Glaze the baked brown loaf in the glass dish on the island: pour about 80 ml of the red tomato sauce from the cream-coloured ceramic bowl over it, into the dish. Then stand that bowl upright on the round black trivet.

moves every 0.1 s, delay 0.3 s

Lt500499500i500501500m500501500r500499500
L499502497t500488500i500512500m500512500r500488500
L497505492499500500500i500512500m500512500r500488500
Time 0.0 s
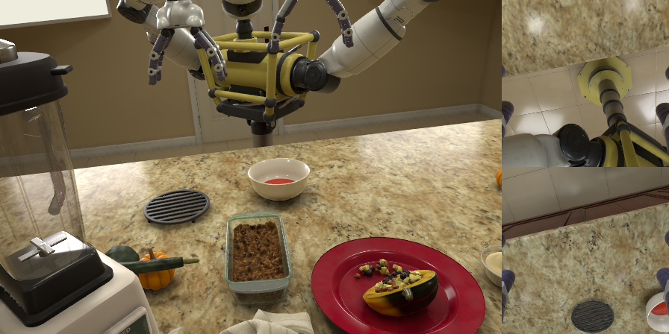C525 R443573592500600500600500492202t529383735i529616735m471616735r471384735e383517690 L546552586500600500400500508202t529617735i529383734m471383734r471617734e651512617

L493511483498500500500t500498501i500504502m500504502r500496502
L489517474498500500500t500490503i500516504m500516504r500484504
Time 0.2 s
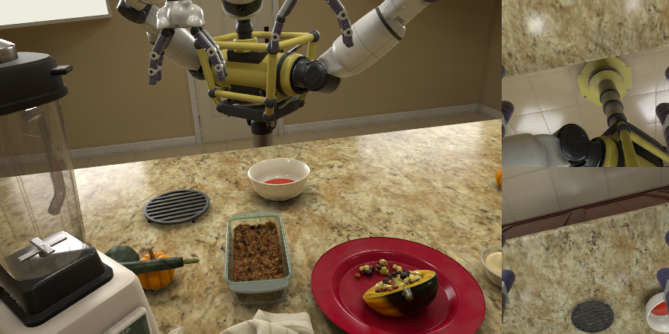C525 R443572592500600500600500492202t529383735i529616735m471616735r471384735e383517690 L546552585500600500400500508200t529613735i529387735m471387735r471613735e651513616

L485522466497500500500t500500499i500502499m500502499r500498499
L482525460496500501500i500499498m500499498r500501498
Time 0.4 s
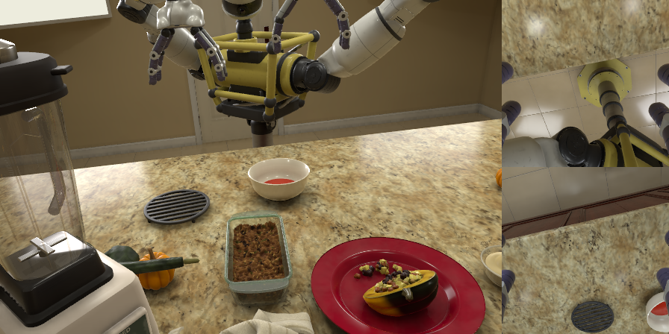C525 R443572592500600500600500492202t529383735i529616735m471616735r471384735e384517690 L545554582500600499400500508187t529607735i529394735m471394735r471606735e650512615

L481527457494500501500t500502499i500497499m500497499r500503499
L481528455494500501500t500487503i500517503m500517503r500483503
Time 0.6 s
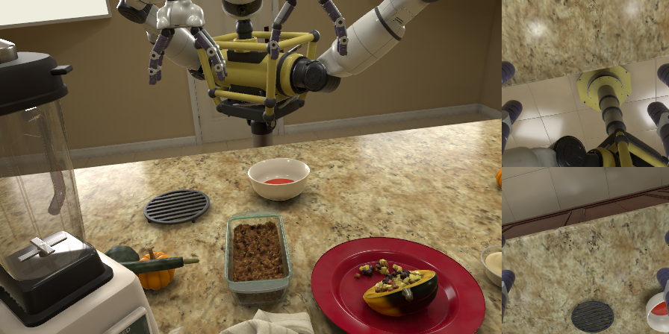C525 R443573592500600500600500492202t529383735i529616735m471616735r471384735e384517690 L540560573501600497400501508177t529603736i529401737m471401737r471599737e647512611

L480529455494500502500t500497500i500502500m500502500r500498500
L480528456493500502500t500503499i500495498m500495498r500506498
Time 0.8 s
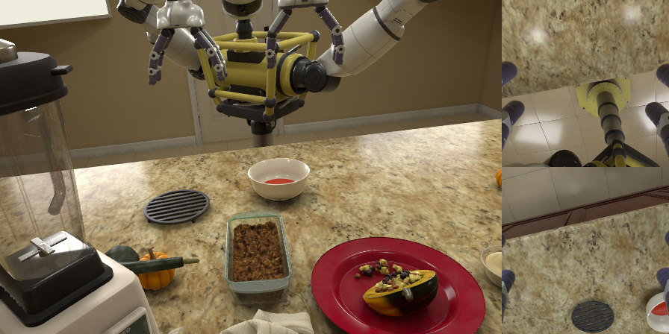C525 R443572592500600500600500492202t529383735i529616735m471616735r471384735e384517690 L537565566501600495400501508184t529606735i529396735m471396735r471604735e644512607

L482528457493500502500
L482527458493500502500t500503499i500494498m500494498
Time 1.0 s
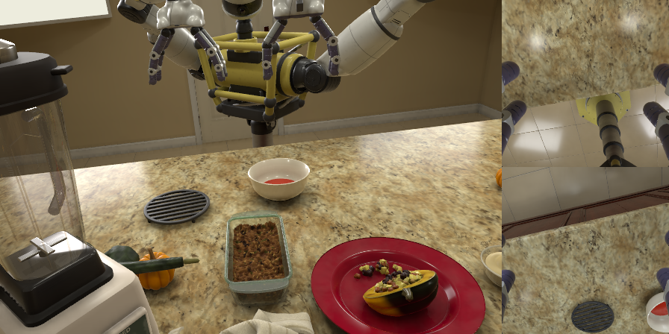C525 R443573592500600500600500492202t529383735i529616735m471616735r471384735e384517690 L531573553501600491400501508168t529599736i529405737m471405737r471595737e640511602

L481527457493500502500
L481528455493500502500
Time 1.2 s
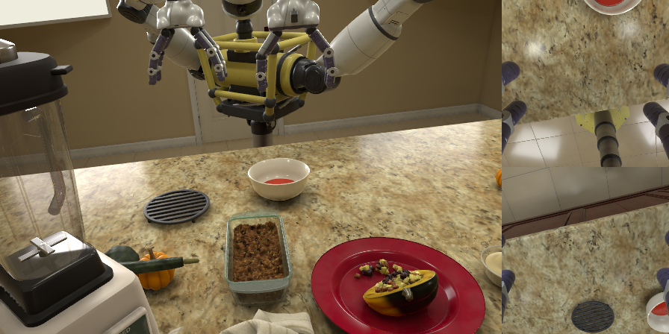C525 R443572592500600500600500492202t529383735i529616735m471616735r471384735e384517690 L528577546501599489400501508180t529604735i529398735m471398735r471603735e636511598

L481528455493501502500
L481528456493501502500
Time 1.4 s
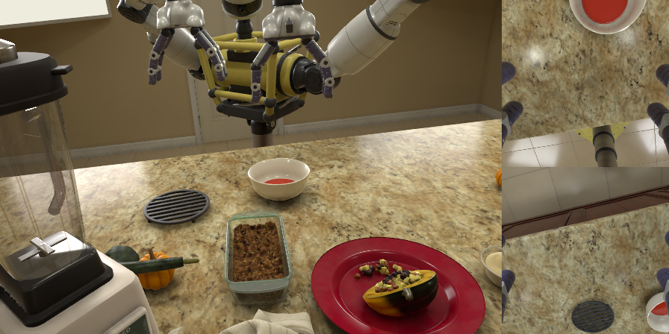C525 R443572592500600500600500492202t529383735i529616735m471616735r471384735e384517690 L523583537500599486400501508182t529604735i529396734m471396734r471604735e632511593

L482525460493500502500
L484522465493500502500
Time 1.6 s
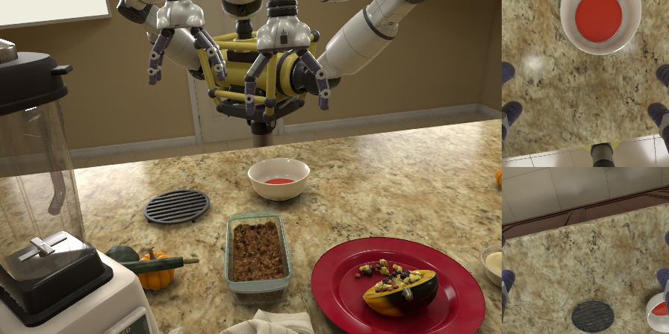C525 R443572592500600500600500492202t529383735i529616735m471616735r471384735e384517690 L519590527500599483400501508182t529604734i529396734m471396734r471604735e627511589

L488517472494500502500
L493511481
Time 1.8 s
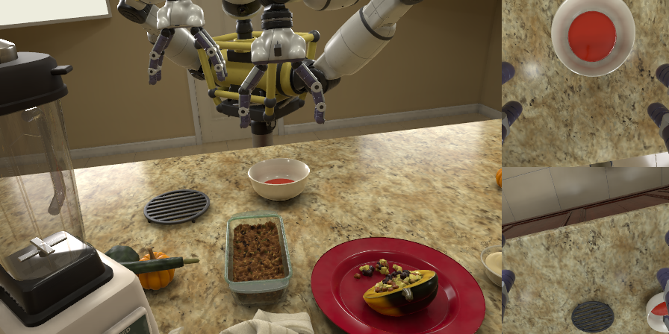C525 R443573592500600500600500492202t529383735i529616735m471616735r471384735e384517690 L514595518500598480400502508182t529604734i529396734m471396734r471604735e622511585

L496505490
hold
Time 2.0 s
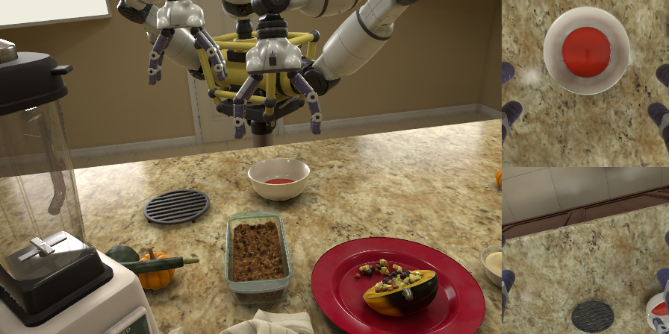C525 R443572592500600500600500492202t529383735i529616735m471616735r471384735e384517690 L511600512500597477400501508182t529604734i529396734m471396734r471604735e618511582

hold
hold
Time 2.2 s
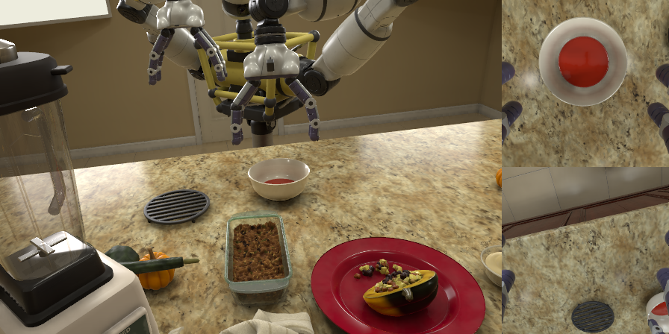C525 R443573592500600500600500492202t529383735i529616735m471616735r471384735e384517690 L510601509499597476400501508182t529604734i529396734m471396734r471604735e617511581

L500501500
L501503497499500500500
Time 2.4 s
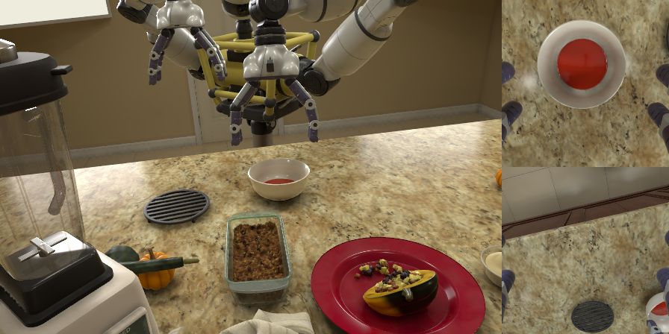C525 R443572592500600500600500492202t529383735i529616735m471616735r471384735e384517690 L510601509498597475400500508182t529604734i529396734m471396734r471604735e618511581

L502504494
L502508492499501500500
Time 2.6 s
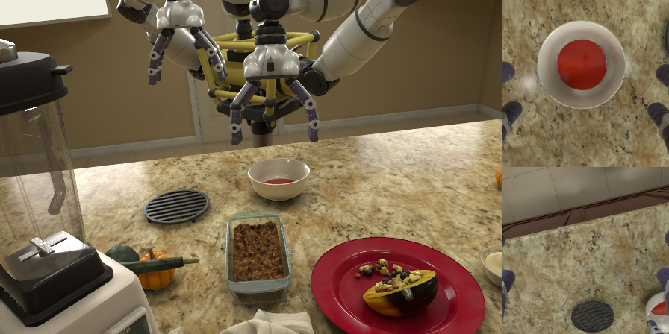C525 R443573592500600500600500492202t529383735i529616735m471616735r471384735e383517690 L510601509498597475400500508182t529604734i529396734m471396734r471604735e618512581

L502514490
L501519491499500501500
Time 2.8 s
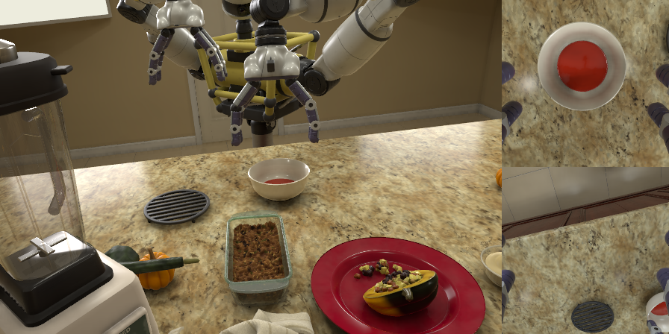C525 R443572592500600500600500492202t529383735i529616735m471616735r471384735e383517690 L511602507498597474400500508182t529604734i529396734m471396734r471604735e618512581

L501523494
L500524496
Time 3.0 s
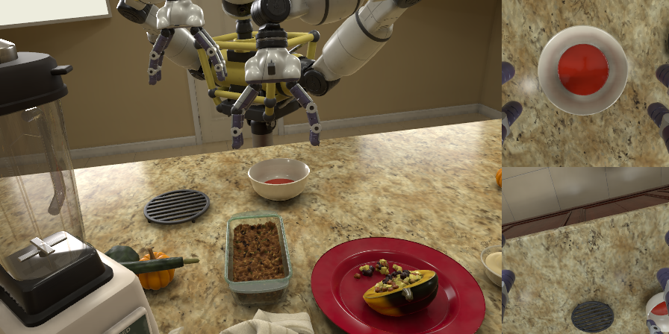C525 R443572592500600500600500492202t529383735i529616735m471616735r471384735e383517690 L511606505498596474400500509182t529604734i529396734m471396734r471604735e618513580

L500525496
L500526496
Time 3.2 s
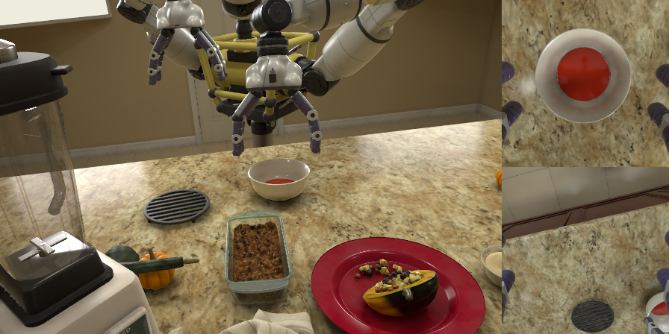C525 R443573592500600500600500492202t529383735i529616735m471616735r471384735e383517690 L511610504498596474400500508182t529604734i529396734m471396734r471604735e618515578

L500527497t500494500i500506500m500506500r500496500
L500524497
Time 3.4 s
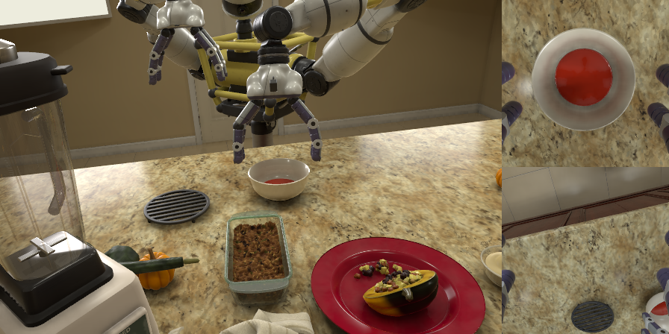C525 R443572592500600500600500492202t529383735i529616735m471616735r471384735e384517690 L511617503498596473400500508182t529604734i529396734m471396734r471604735e618516576

L500520497i500505500m500505500r500496500
L500513499t500500501i500503501m500503501
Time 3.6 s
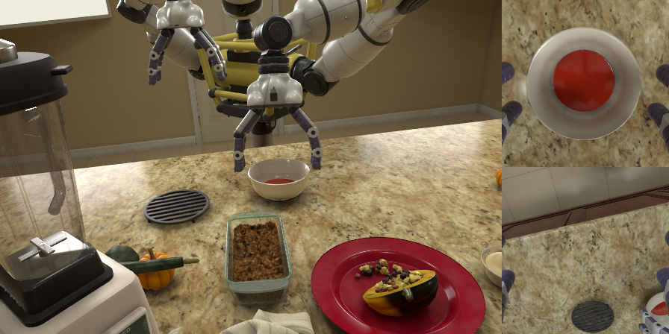C525 R443572592500600500600500492202t529383735i529616735m471616735r471384735e383517690 L511623502498596474400500508176t529601734i529399734m471399734r471602735e617517575

L500509500t500495501i500511502m500511502r500490502
Lt500501501i500504501m500504501r500497501
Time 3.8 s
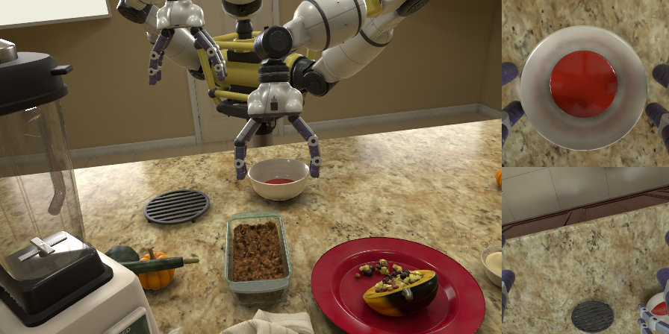C525 R443573592500600500600500492202t529383735i529616735m471616735r471384735e384517690 L511627502498596473400500508171t529598734i529402734m471402734r471600735e617519573

Lt500494501i500510502m500510502r500489502
Lt500502499i500494499m500494499r500503499
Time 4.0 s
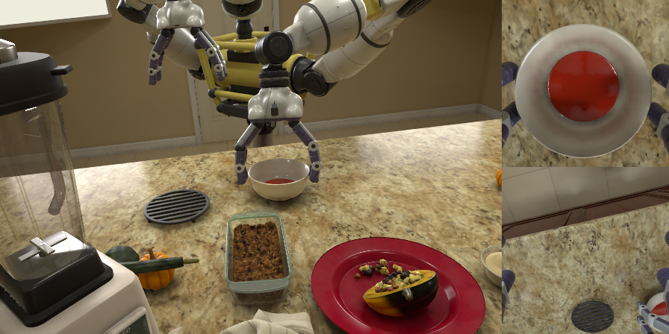C525 R443572592500600500600500492202t529383735i529616735m471616735r471384735e384517690 L511628502498596473400500508168t529598735i529404735m471404735r471598735e617519573

Lt500497499i500496499m500501499r500500499
Lt500497499r500501498
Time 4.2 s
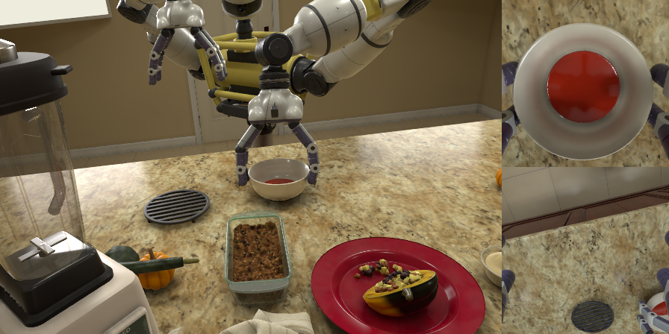C525 R443573592500600500600500492202t529383735i529616735m471616735r471384735e383517690 L511628502497596473400500508161t529595736i529409736m471410736r471592736e617519573

Lt500494500i500498499m500502499
Lt500495500m500503500r500497500
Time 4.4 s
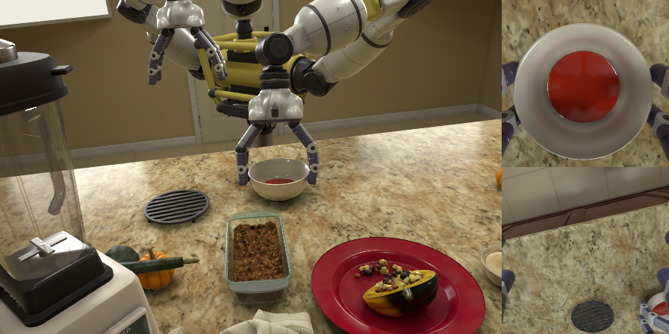C525 R443573592500600500600500492202t529383735i529616735m471616735r471384735e383517690 L511628502497596473400499508165t529595735i529404735m471408735r471594735e617519573

Lt500496500m500504500r500496500
Lr500495500
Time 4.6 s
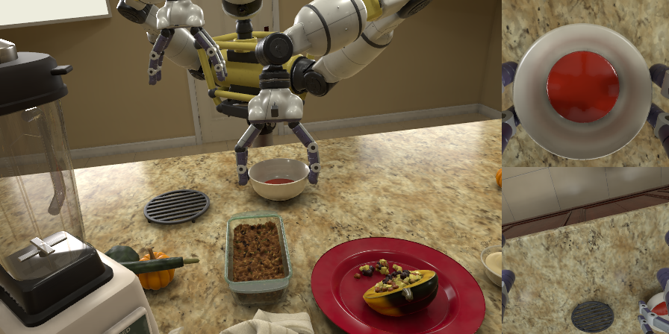C525 R443573592500600500600500492202t529383735i529616735m471616735r471384735e383517690 L511628502497596473400500508162t529591735i529404735m471409735r471592735e617519573

Lm500504500
Lt500499500m500504500r500496500
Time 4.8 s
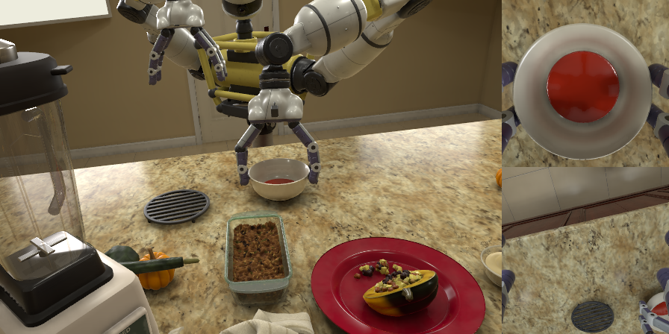C525 R443573592500600500600500492202t529383735i529616735m471616735r471384735e383517690 L511628502497596473400500508160t529589735i529403735m471411735r471591735e617519573

Lt500498500m500504500r500495500
Lt500503500m500504500
Lt500503500m500499500r500495500
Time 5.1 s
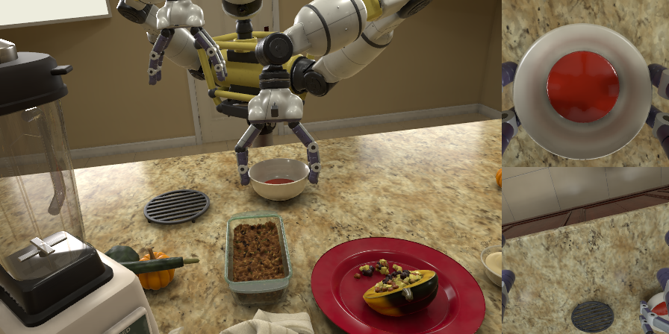C525 R443573592500600500600500492202t529383735i529616735m471616735r471384735e383517690 L511628502497596473400500508159t529588735i529403734m471415735r471587735e617519573

Lr500495500
Lr500495500
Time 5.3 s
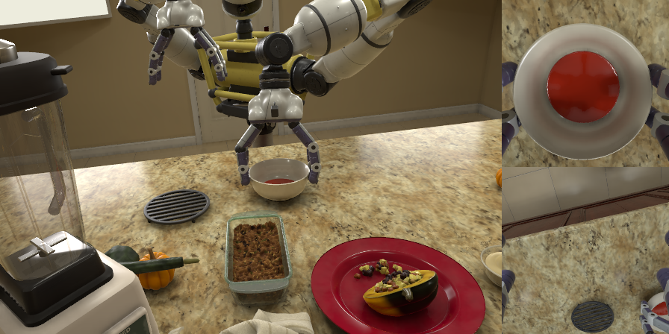C525 R443573592500600500600500492202t529383735i529616735m471616735r471384735e383517690 L511628502497596473400500508159t529588735i529403734m471415735r471584735e617519573

Lr500495500
Lt500498500i500501500r500499500
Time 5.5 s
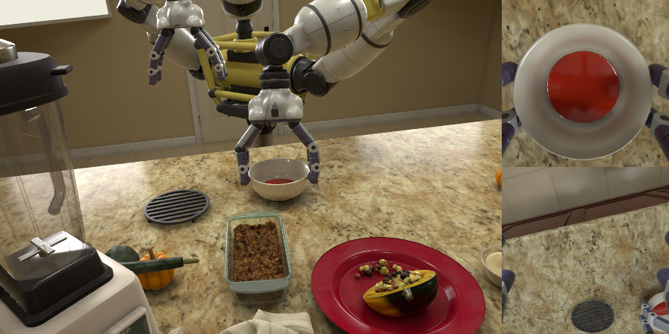C525 R443573592500600500600500492202t529383735i529616735m471616735r471384735e383517690 L511628502497596473400499508162t529590735i529403734m471414735r471581735e617519573

Lt500490501i500513502m500512501r500488501
Lt500481501i500526503m500525501r500476500
Lt500477500i500534502m500534499r500467498
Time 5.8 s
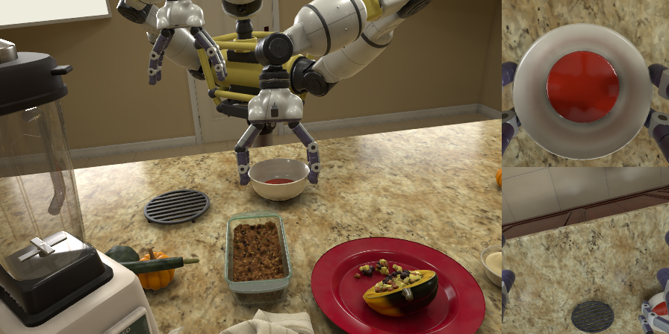C525 R443573592500600500600500492202t529383735i529616735m471616735r471384735e383517690 L511628502497596473400500508161t529590735i529403734m471414735r471580735e617519573

Li500530502m500533499r500467498
hold
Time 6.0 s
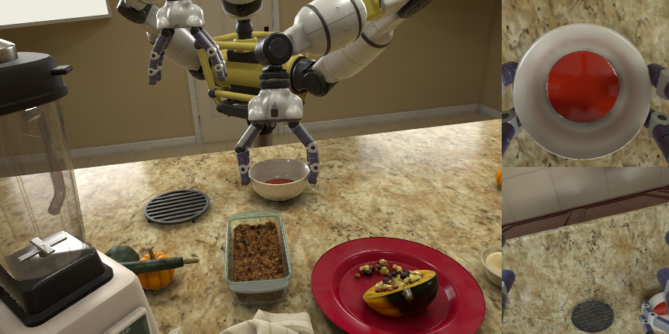C525 R443573592500600500600500492202t529383735i529616735m471616735r471384735e383517690 L511628502497596473400500508149t530584735i529410735m471417735r471577735e617519573

hold
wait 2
L500496500
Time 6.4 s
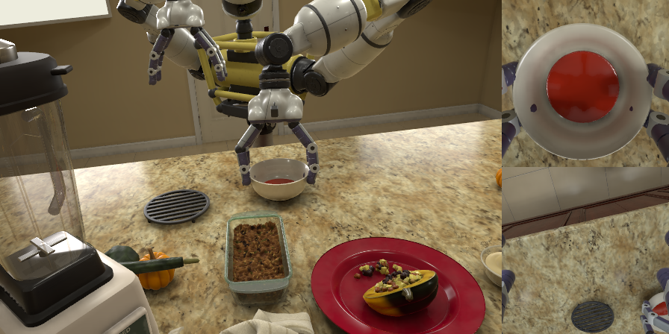C525 R443573592500600500600500492202t529383735i529616735m471616735r471384735e383517690 L511628502497596473400500508149t530584735i529410735m471417735r471577735e617519573

L501491500
L500481498
L499473496
L498465491499500499500
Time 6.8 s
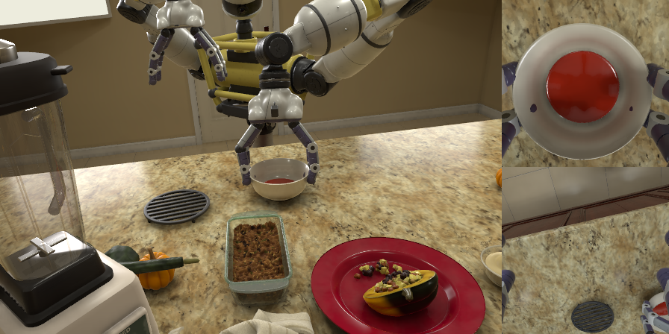C525 R443573592500600500600500492202t529383735i529616735m471616735r471384735e383517690 L511627502497596473400500508149t530584735i529410735m471417735r471577735e617519573

L497462484498499499500
L495462475497499499500
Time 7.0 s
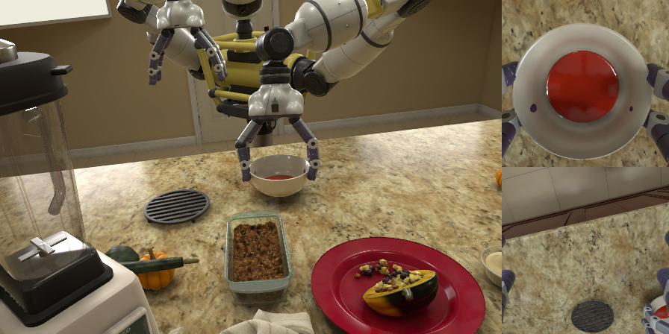C525 R443572592500600500600500492202t529383735i529616735m471616735r471384735e383517690 L511620500497596473400499509149t530584735i529410735m471417735r471577735e617518574

L494465467495499500500
L493468459493499500500
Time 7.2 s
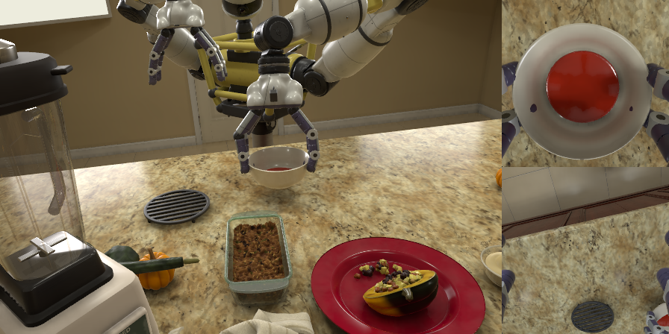C525 R443572592500600500600500492202t529383735i529616735m471616735r471384735e384517690 L510611496497596472400500508149t530584735i529410735m471417735r471577735e616516575

L493474457492499500500e482498493
L491480453490500500500e487509484
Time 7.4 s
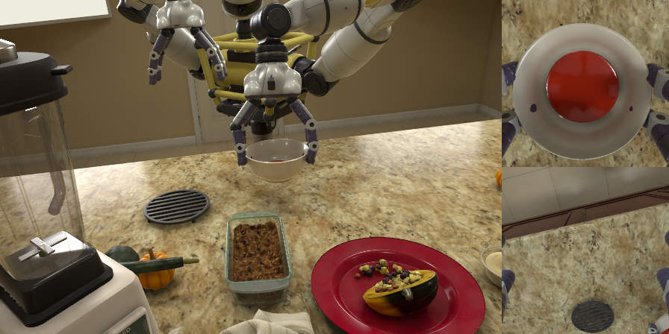C525 R443573592500600500600500492202t529383735i529616735m471616735r471384735e384517690 L508604488497595469400500507149t530584735i529410735m471417735r471577735e612514575

L492486449489499500500e487511483
L492492448489499500500
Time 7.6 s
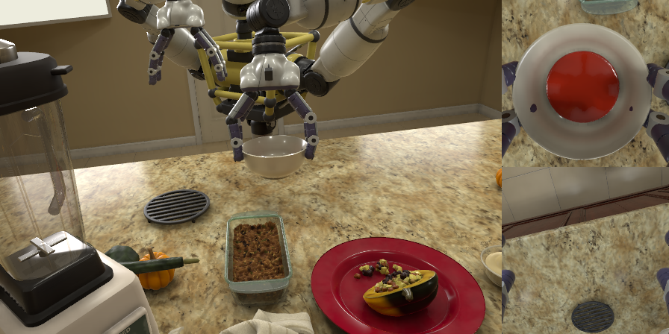C525 R443572592500600500600500492202t529383735i529616735m471616735r471384735e384517690 L506599478498593464400500507149t530584735i529410735m471417735r471577735e608513574

L491495448488499500500
L491496448487499500500e486510485
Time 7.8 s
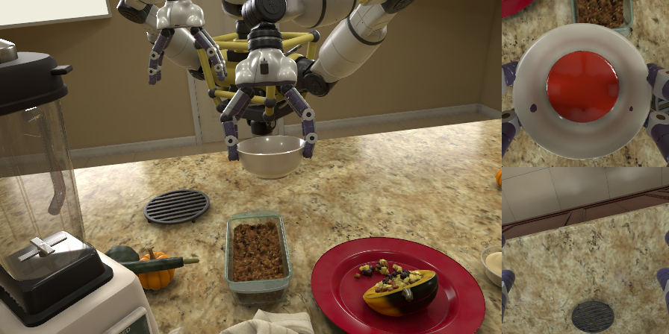C525 R443572592500600500600500492202t529383735i529616735m471616735r471384735e384517690 L504597469498592460400500507149t530584735i529410735m471417735r471577735e604516569

L491497447487500501500e489517481
L492498446487500501500e486514484
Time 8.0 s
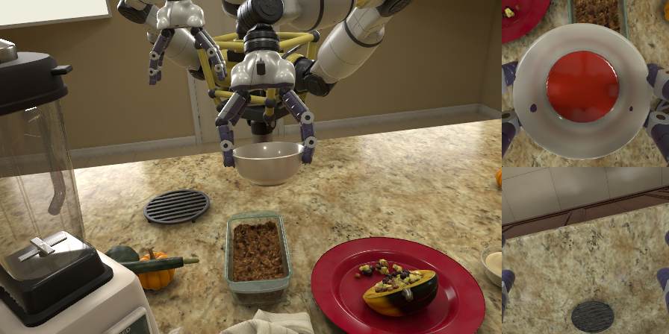C525 R443573592500600500600500492202t529383735i529616735m471616735r471384735e384517690 L502596458498589454400501506149t530584735i529410735m471417735r471577735e599517567

L491497447487500501500
L490495449487500501500e483513485
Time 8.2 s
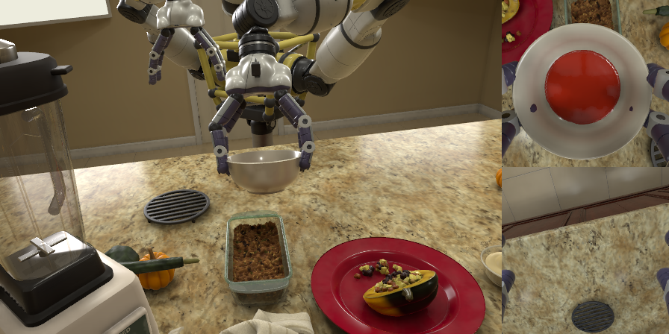C525 R443572592500600500600500492202t529383735i529616735m471616735r471384735e384517690 L500595446498585448400501505149t530584735i529410735m471417735r471577735e595520562

L492496451488499501500e486519483
L494498457489499501500e487515486
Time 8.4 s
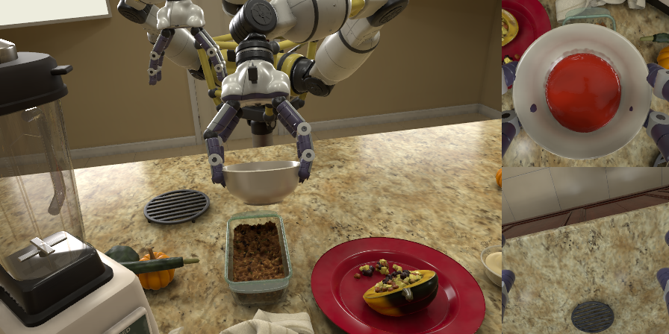C525 R443573592500600500600500492202t529383735i529616735m471616735r471384735e384517690 L497595434498581441400501505149t530584735i529410735m471417735r471577735e590523559

L494498465491500501500
L495496477492501501500
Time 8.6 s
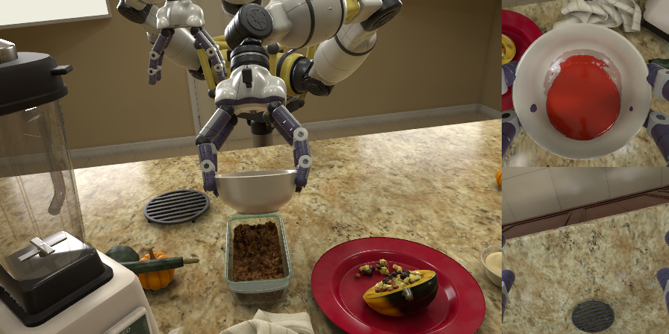C525 R443572592500600500600500492202t529383735i529616735m471616735r471384735e384517690 L495594423498577436400501504149t530584735i529410735m471417735r471577735e585527555

L497497487
L499498494496500500500
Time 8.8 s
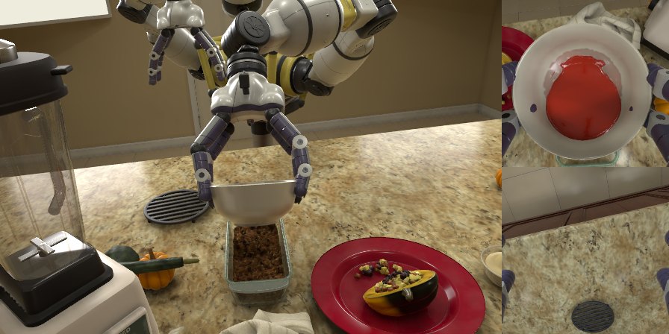C525 R443573592500600500600500492202t529383735i529616735m471616735r471384735e384517690 L494594415498574433400500503149t530584735i529410735m471417735r471577735e581530553

hold
hold
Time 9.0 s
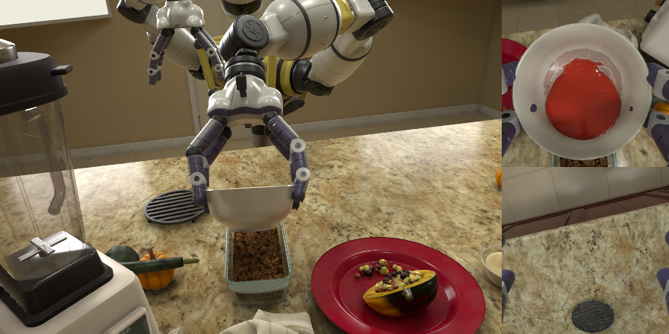C525 R443573592500600500600500492202t529383735i529616735m471616735r471384735e384517690 L493594411497571430400500504149t530584735i529410735m471417735r471577735e580530552

hold
hold
